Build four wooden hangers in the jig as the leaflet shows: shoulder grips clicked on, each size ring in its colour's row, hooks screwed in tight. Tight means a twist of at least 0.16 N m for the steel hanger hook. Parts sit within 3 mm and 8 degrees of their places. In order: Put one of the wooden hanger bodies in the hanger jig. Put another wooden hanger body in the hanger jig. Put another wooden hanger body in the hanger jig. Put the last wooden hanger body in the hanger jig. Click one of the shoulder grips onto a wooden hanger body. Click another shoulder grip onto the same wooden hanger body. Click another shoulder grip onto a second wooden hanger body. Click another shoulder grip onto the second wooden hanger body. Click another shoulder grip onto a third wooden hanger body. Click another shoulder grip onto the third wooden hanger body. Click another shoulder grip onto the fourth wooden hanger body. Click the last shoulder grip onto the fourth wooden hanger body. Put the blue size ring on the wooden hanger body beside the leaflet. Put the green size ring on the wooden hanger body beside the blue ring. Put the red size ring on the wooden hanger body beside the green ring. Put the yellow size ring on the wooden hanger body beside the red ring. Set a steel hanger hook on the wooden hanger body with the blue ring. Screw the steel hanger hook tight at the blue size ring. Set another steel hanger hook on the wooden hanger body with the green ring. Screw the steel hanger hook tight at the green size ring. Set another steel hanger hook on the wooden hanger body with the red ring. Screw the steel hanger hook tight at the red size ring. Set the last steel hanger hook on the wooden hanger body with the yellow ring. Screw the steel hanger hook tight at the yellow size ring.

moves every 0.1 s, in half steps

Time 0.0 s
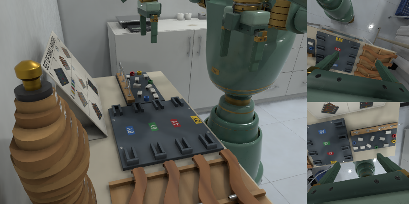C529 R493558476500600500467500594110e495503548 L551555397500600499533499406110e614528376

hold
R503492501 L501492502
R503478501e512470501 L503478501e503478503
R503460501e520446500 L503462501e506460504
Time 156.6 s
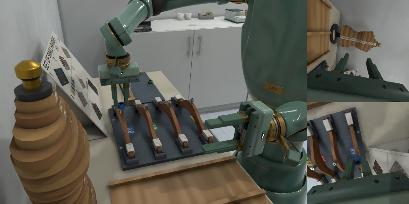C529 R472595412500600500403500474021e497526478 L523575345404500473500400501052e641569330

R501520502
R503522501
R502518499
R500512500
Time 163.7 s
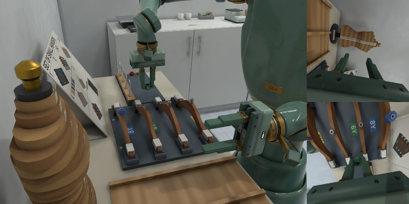C529 R492593441500600500404499473022e502522511 L523575345404500473500400501052e641569330

R499468388
R500476403
R498484419
R499498454
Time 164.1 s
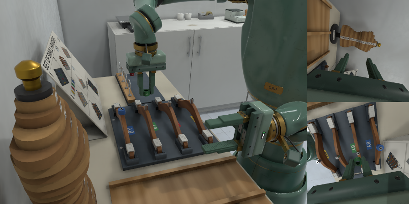C529 R491587418500600500404500473022e497521490 L523575345404500473500400501052e641569330

R500508485
hold
R501502502
hold
hold
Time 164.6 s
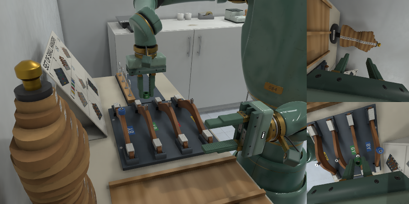C529 R491589417500600500404499473022e497522488 L523575345404500473500400501052e641569330

hold
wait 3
R499500503
hold
hold
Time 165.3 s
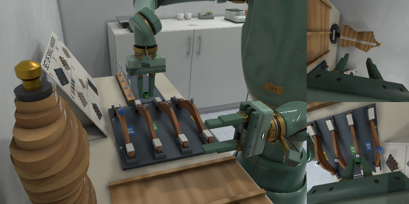C529 R491589417500600500404500473022e497522489 L523575345404500473500400501052e641569330

hold
R502506499
R502514499
R499524498
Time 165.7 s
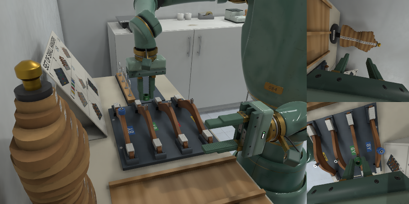C529 R491591417500600500404500473022e497523488 L523575345404500473500400501052e641569330

R499528498
R502524499500500500500
R502520499e500504496
R500520500
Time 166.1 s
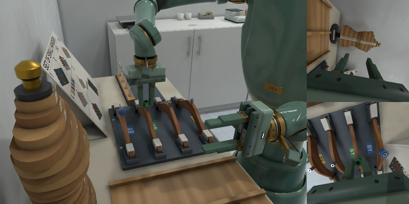C529 R491597417500600500404500473022e497525487 L523575345404500473500400501052e641569330

R500520500
R503518501
R503512501
R500506500
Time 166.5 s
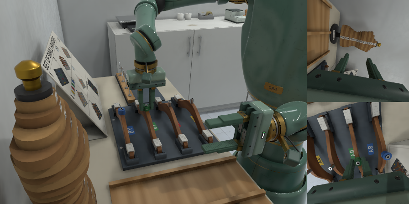C529 R491600417500600500404500473022e498527487 L523575345404500473500400501052e641569330

hold
hold
R501502502500500500511
R501500502
hold
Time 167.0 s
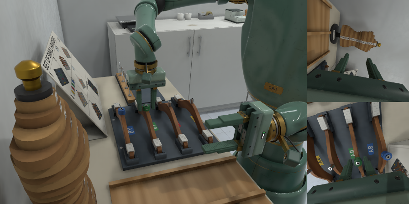C529 R491600417500600500404500473033e498527487 L523575345404500473500400501052e641569330

R500494500
R500490500
R499488503
R499476516500504500500
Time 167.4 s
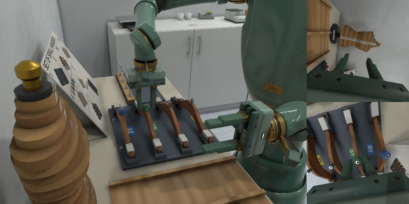C529 R491599417500600500404500473033e498527487 L523575345404500473500400501052e641569330

R494464536500510500503
R488472569500518500500
R484488600500524500500
R482498614500526500500
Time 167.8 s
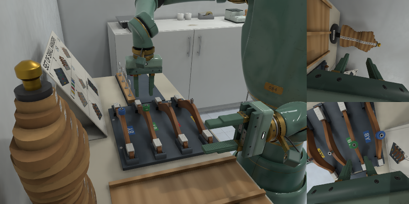C529 R489593428499600499401499483036e499523501 L523575345404500473500400501052e641569330

R480502619502528499500
R481502617502528499500
R481502617500530500500
R481502617500530500500
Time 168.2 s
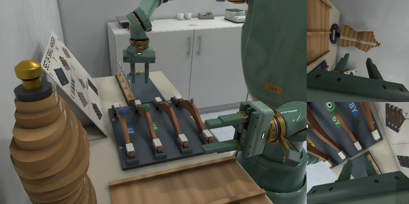C529 R484594457499600499400499508036e508520524 L523575345404500473500400501052e641569330

R481502617502528499500
R480502615502528499500
R480502615500528500500
R479500617500528500500
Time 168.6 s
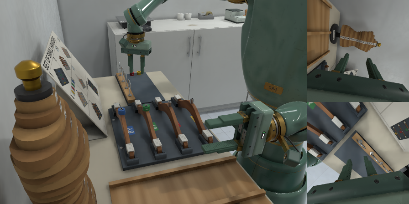C529 R480594483499600499404499529036e521517539 L523575345404500473500400501052e641569330

R479500617502528499500
R482504614502528499500
R481508612500528500500
R481522612500530500500e531496523
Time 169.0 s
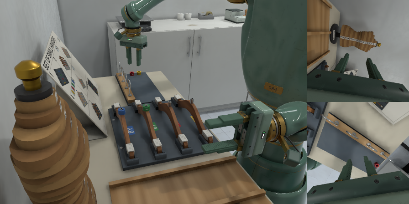C529 R476595509500600499413500549036e531513548 L523575345404500473500400501052e641569330

R482536605501528502500e520504515
R481544603501528502500
R483548596500526500500
R489544567502518499500
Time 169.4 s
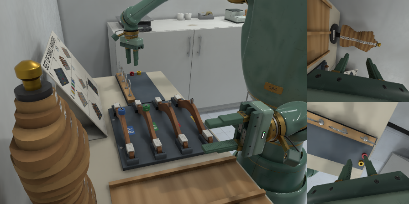C529 R472603529499600499424500565036e533514549 L523575345404500473500400501052e641569330

R493538538503510501500
R498530514
R499520503
hold
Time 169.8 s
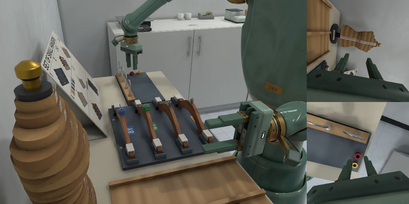C529 R471612537499600500428500570036e530515547 L523575345404500473500400501052e641569330

R500502500
R502500499
hold
hold
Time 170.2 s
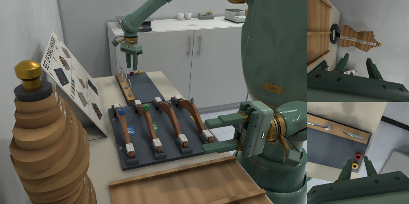C529 R471612537499600500428499570036e530515547 L523575345404500473500400501052e641569330

hold
R500506500
R500514500
R499520498499498498500
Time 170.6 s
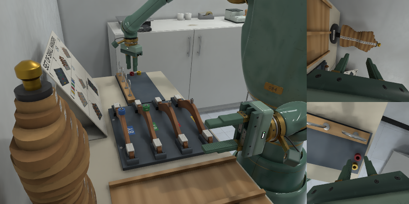C529 R471614537499600500428499570036e529516546 L523575345404500473500400501052e641569330

R499524498
R500522500
R500516500
hold
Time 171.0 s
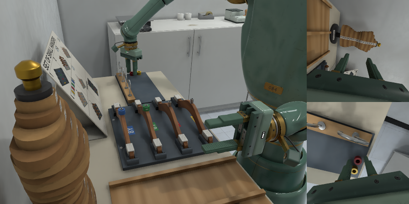C529 R471618537500600500428500569036e526518544 L523575345404500473500400501052e641569330

hold
hold
R502500499500500500476
hold
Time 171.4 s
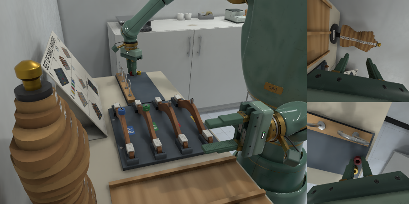C529 R471619537500600500428500569020e526518544 L523575345404500473500400501052e641569330

hold
R500498500
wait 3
R500486500
R504472494
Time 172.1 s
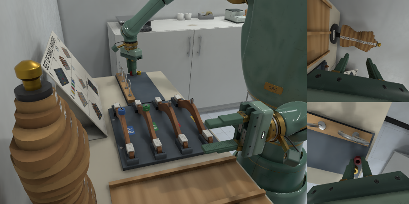C529 R471617536500600500428500569020e527517544 L523575345404500473500400501052e641569330

R513464470500494500500
R524462443500486500500
R532464417500480500500
R535470400500474500500
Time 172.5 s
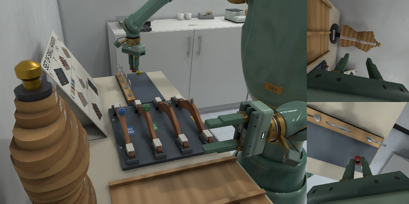C529 R475609525499600500422499562020e531514548 L523575345404500473500400501052e641569330

R538474390499472498500
R539474389497470499500
R538474392497470499500
R540474391499472498500
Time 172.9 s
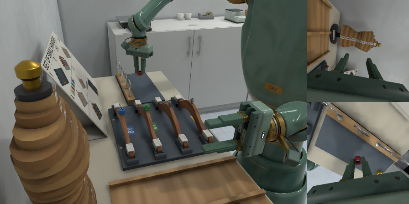C529 R483604501499600500410500543020e529514546 L523575345404500473500400501052e641569330

R540474391500472500500
R539474389500470500500
R538474392499470498500
R538474392499472498500e445510444
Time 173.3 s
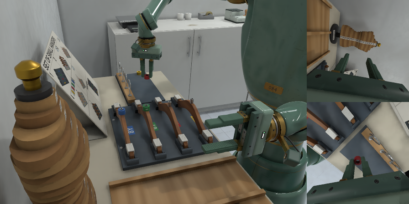C529 R492598476500600500402500522020e520518538 L523575345404500473500400501052e641569330

R538474390500472500500
R538472390500470500500
R540474391500470500500
R538474392500472500500
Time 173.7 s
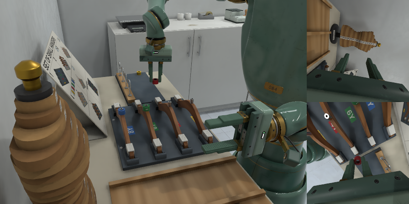C529 R500592452499600500400499500020e507520522 L523575345404500473500400501052e641568330

R540474391499470498500
R539474394497472499500
R533480405498476501500e472494405
R527490424500480500500e481494416
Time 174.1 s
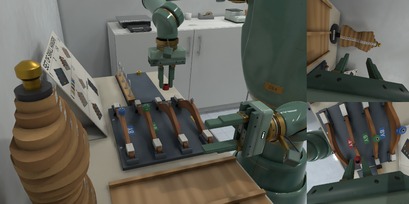C529 R508587429500600500402500479020e498520499 L523575345404500473500400501052e641569330

R517502457500488500500
R507510486
R502508499497498499500
hold
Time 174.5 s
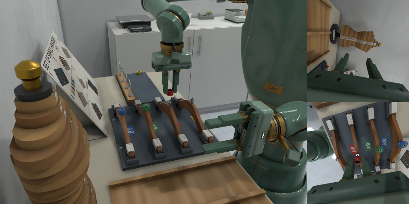C529 R510588423500600500404500473020e497520493 L523575345404500473500400501052e641569330

hold
hold
hold
hold
R500506500
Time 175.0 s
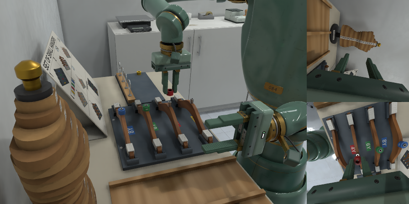C529 R510588423500600500404500473020e497520493 L523575345404500473500400501052e641569330

R502514499
R501522497
R501528497
R502526499
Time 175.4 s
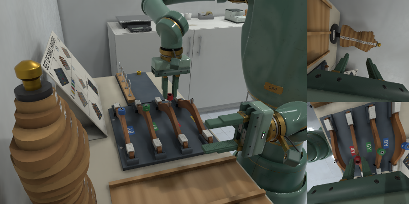C529 R510592423500600500404500473020e497523492 L523575345404500473500400501052e641569330

R500520500
R502520499
R502522499
R500518500
